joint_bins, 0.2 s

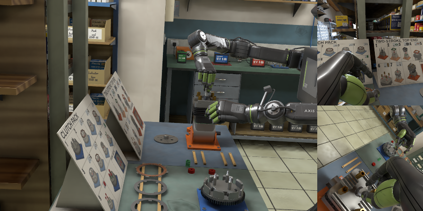R joints 95 15 -81 57 123 -86 -66, 529 -4 247, 1 0 -100, -36 93 0, 2, tips 16 34 125, 16 58 126, 6 44 75, -10 41 66, -21 39 60. L joints 57 83 -68 110 48 -3 73, 540 306 216, 46 -63 -63, -86 -15 -48, 15, tips 15 -26 124, 15 -68 125, 6 -43 74, -10 -40 66, -21 -39 60. Torso joints 457. Base. Camera 733 1591 611, 0 -96 -27, -100 -1 5

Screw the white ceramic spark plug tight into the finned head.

127 125 129 122 129 122 120 0 128 131 127 129 127 127 128 128 128 128 128 128 128 128 128 128 128 128 128 128 128 128 41 128 128 128 128 128 128 128 128 128 128 128 128 128 128 128 128 128 128 128
